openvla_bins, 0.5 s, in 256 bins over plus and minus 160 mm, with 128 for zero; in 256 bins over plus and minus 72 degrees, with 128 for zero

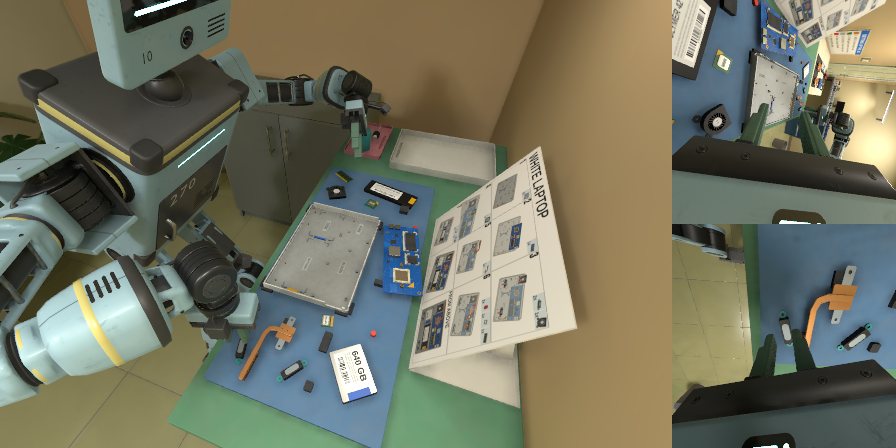R -194 218 617, 0 71 71, 100 3 -3, 23. L 58 -208 882, -2 96 -27, -21 -27 -94, 43. Base. Camera 646, 1 -71 -71

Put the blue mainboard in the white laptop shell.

128 132 128 128 129 129 54 145 186 79 144 117 162 99 128 128 128
